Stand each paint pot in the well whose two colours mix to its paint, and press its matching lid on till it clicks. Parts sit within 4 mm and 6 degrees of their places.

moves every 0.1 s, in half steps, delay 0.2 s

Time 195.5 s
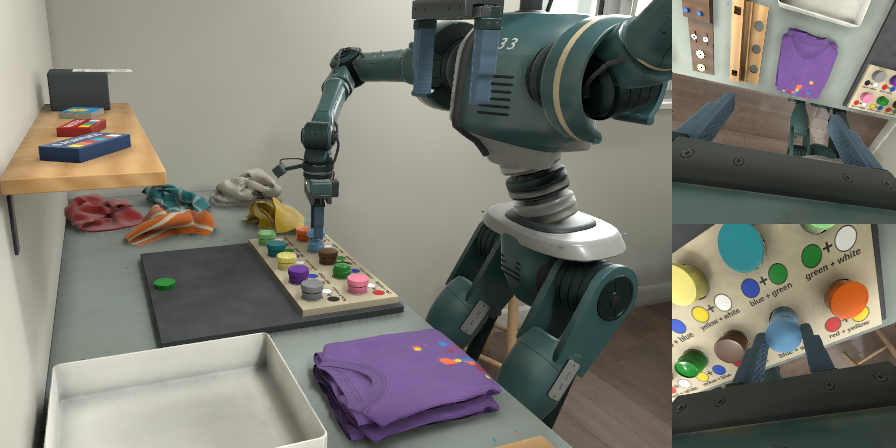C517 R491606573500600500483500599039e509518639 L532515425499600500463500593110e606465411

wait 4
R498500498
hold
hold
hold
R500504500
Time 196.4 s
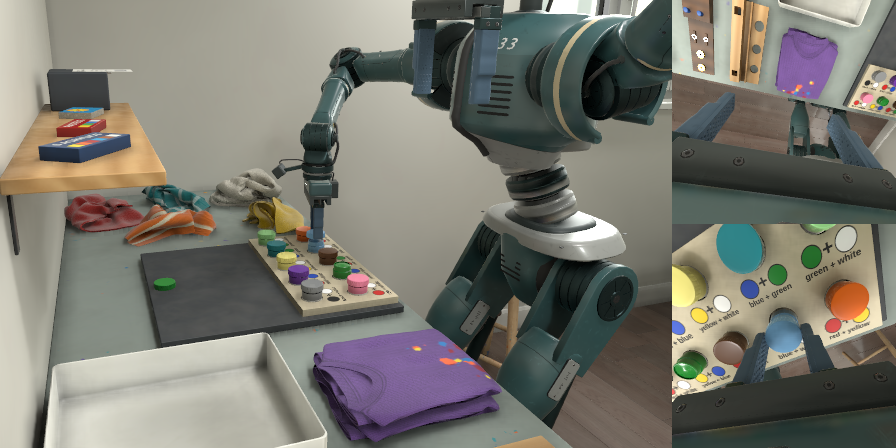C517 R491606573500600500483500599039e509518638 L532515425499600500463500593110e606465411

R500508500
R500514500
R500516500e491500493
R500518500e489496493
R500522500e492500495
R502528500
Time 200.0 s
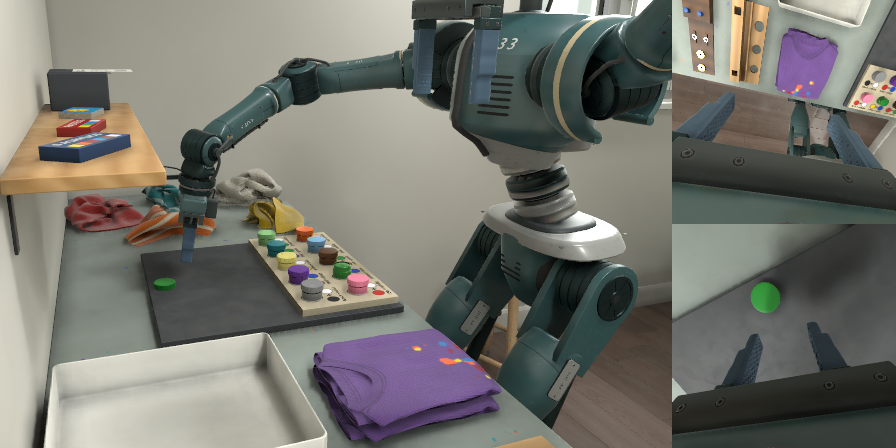C517 R425607528482598497484500599054e481525584 L532515425499600500463500593110e606465411

R475518488500500504500
R488510495
R496504498
hold
hold
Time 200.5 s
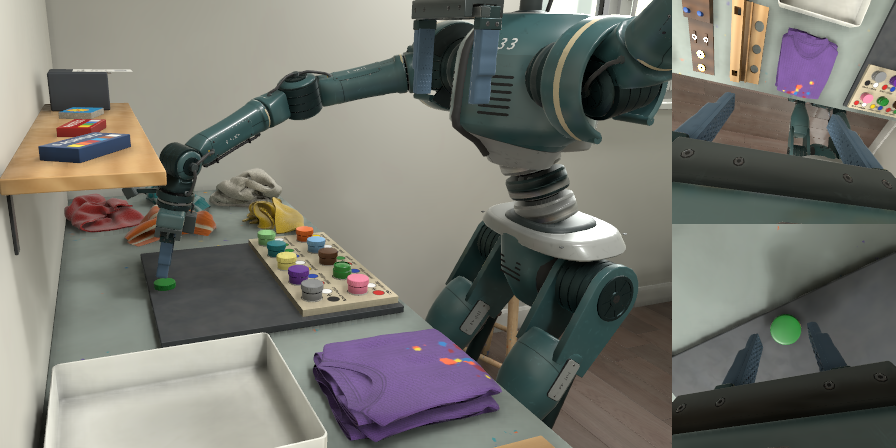C517 R418610524480598496483500599054e482530574 L532515425499600500463500593110e606465411

hold
hold
hold
R502502502
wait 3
R500518500
R500536502
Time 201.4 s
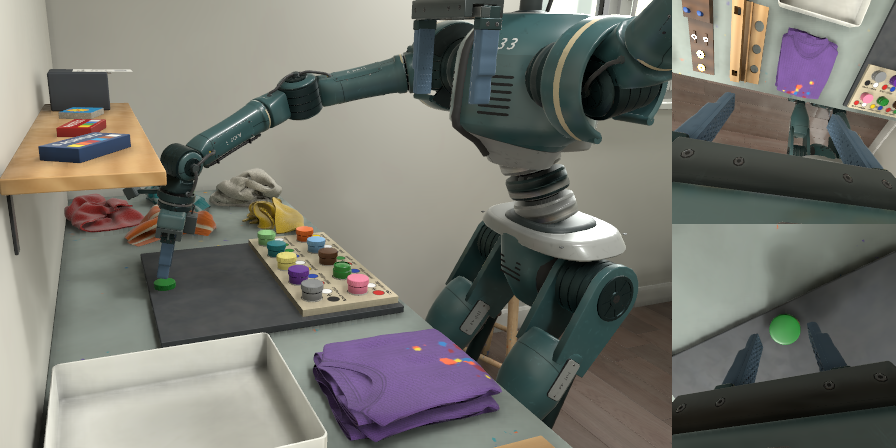C517 R419611525480598496483500599054e482530575 L532515425499600500463500593110e606465411

R500538500
R500524498500500500475
R502510500
hold
hold
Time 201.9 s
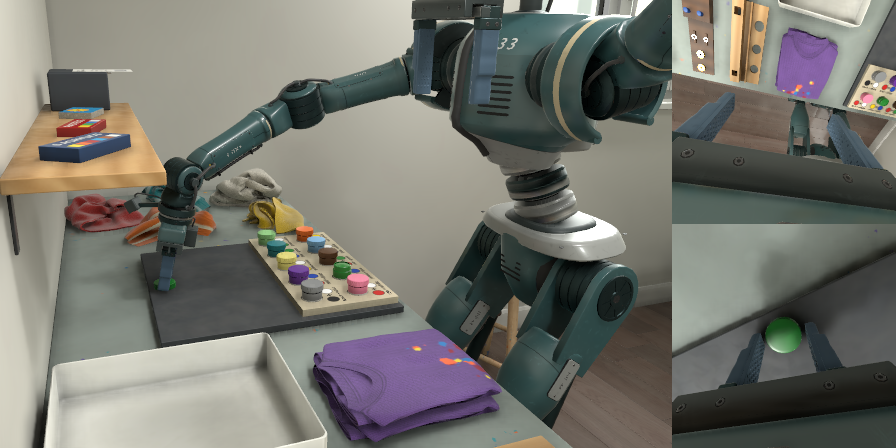C517 R419617525480598496483500599045e483534572 L532515425499600500463500593110e606465411

R500500500
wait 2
R512490501
R528480504
R555470508
R581470510500500500500e493454575
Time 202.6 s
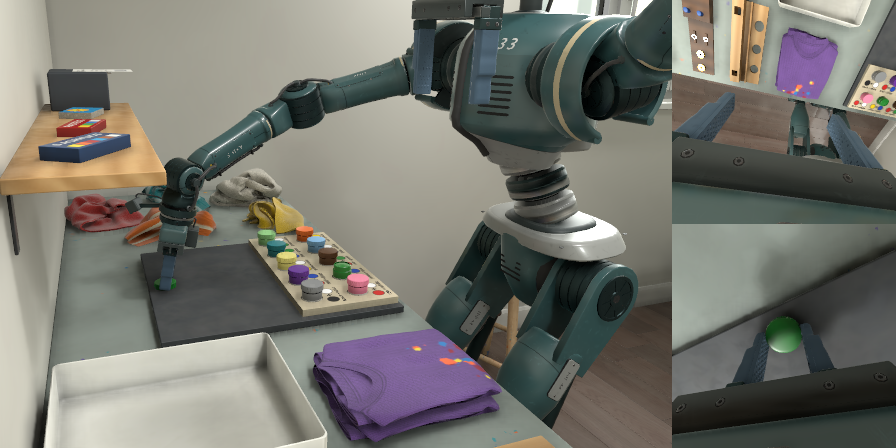C517 R420617525480598496483500599039e482533573 L532515425499600500463500593110e606465411

R597472511e497454570
R603476513
R603478513
R601480513
R603484513
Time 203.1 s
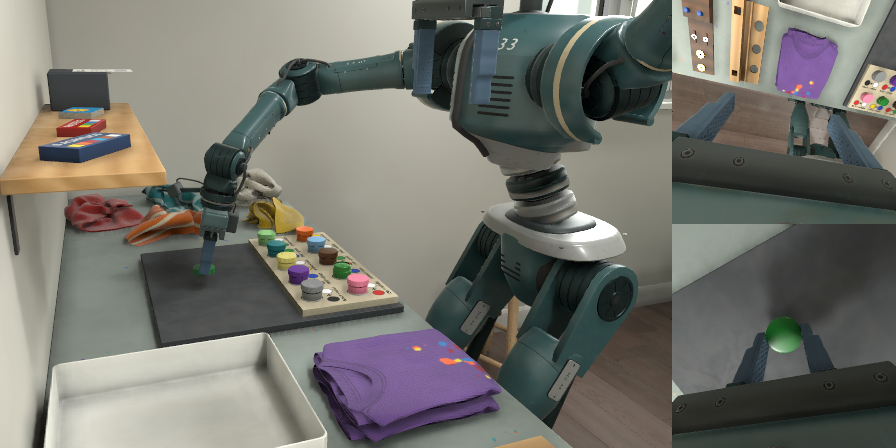C517 R440610527479598496483500599039e481523591 L532515425499600500463500593110e606465411

R603484511
R603486511
R603488513
R603490513
R603492513
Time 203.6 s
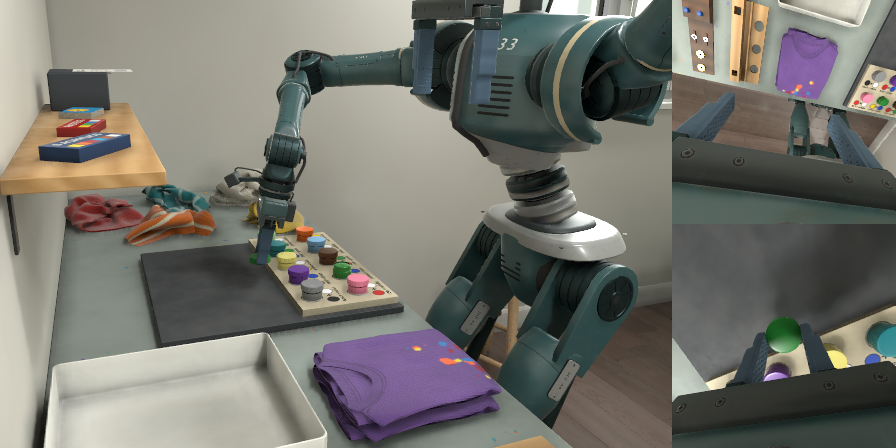C517 R467605531479598496483500599039e483519601 L532515425499600500463500593110e606465411

R601496513e500506500
R599498513e497508492
R587504510500500500500
R571510507
R546514505
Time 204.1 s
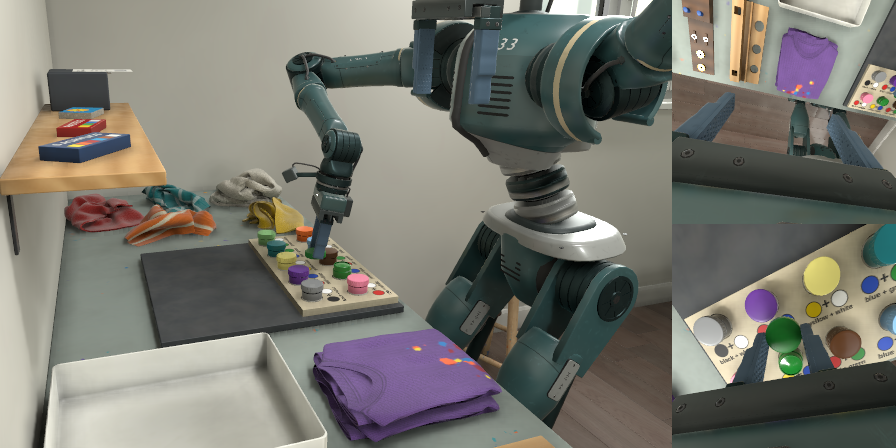C517 R497603535479598497483500599039e484522602 L532515425499600500463500593110e606465411

R524514504
R510510501
hold
hold
hold
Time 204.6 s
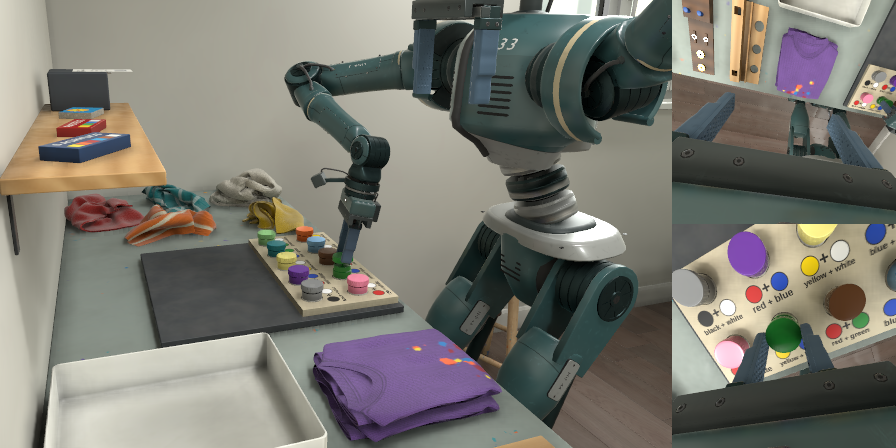C517 R506606536479598497483500599039e484526600 L532515425499600500463500593110e606465411

hold
R498504500
R498508500
R500512500
R502516500
R502520500
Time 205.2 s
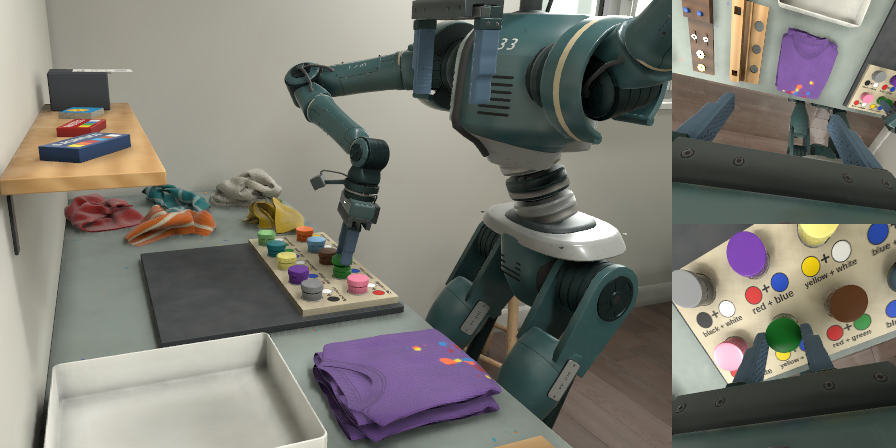C517 R505608536479598497483500599039e484527600 L532515425499600500463500593110e606465411

R500520500
R498520500
R500526500
R500528502
hold
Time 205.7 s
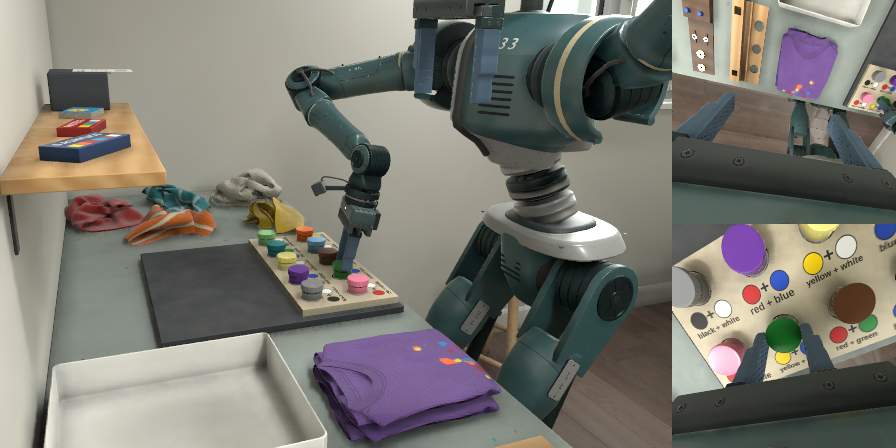C517 R506610535478597497483500599040e484529599 L533515425499600500463500593110e606465411

hold
hold
R500512500
R500504500500502496510
R500502500500500498507
hold
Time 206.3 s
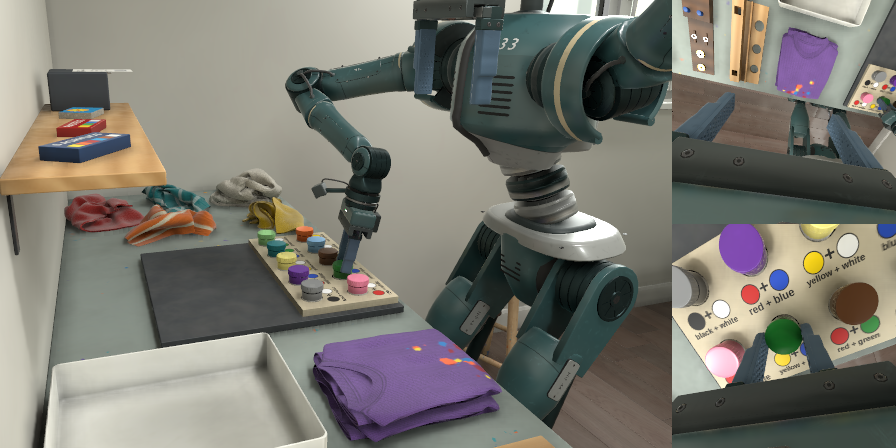C517 R506611536478598497483500599039e484529599 L532515425499600500463500593110e606465410

R500500500
R498496500500500500509
R498486500
R494470496500500500540
R481448491500500500540
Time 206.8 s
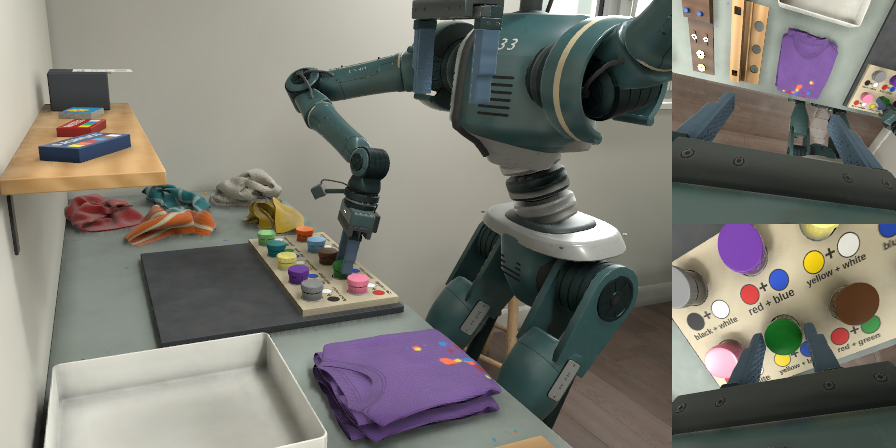C517 R505611536479598497483500599052e484528599 L532515425499600500463500593110e606465411

R465432486500502500540
R451428482500500500537
R440432476
R434438475
R434444475
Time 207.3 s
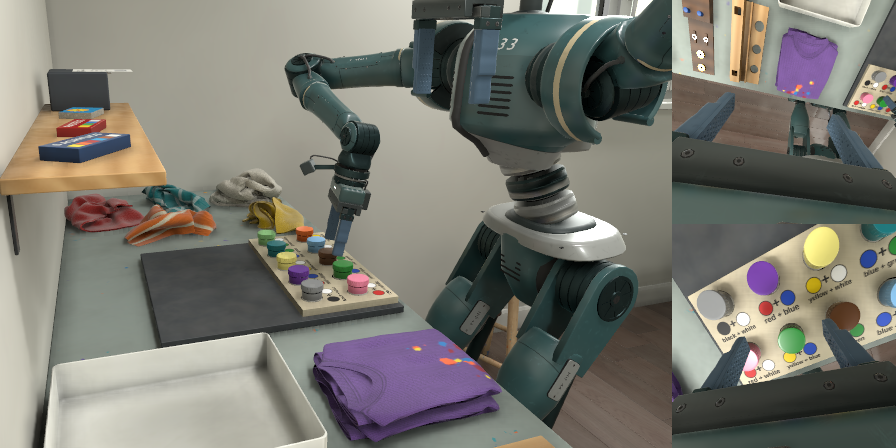C517 R497595532479598496483500599096e483517602 L532515425499600500463500593110e606465411

R440452476e498464494 Le498500500
R452462479
R469474486
R481484493
R492492499
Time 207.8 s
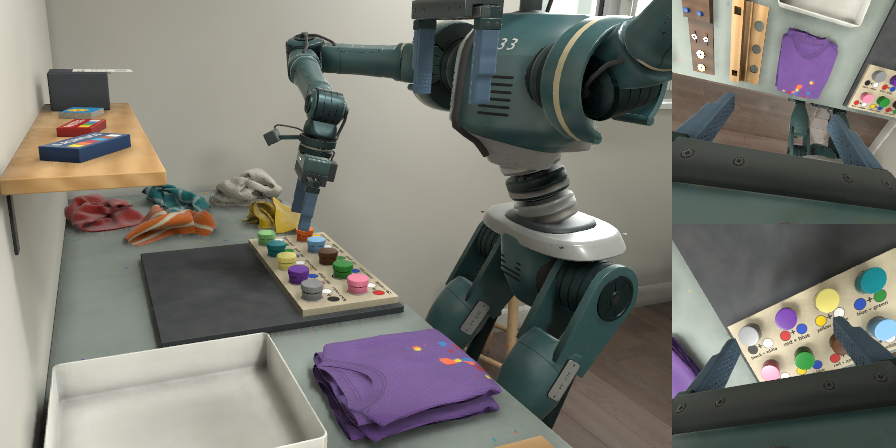C517 R482582526479598496483500599110e483509601 L532515425499600500463500593110e606465411

hold
hold
R500500500
hold
hold
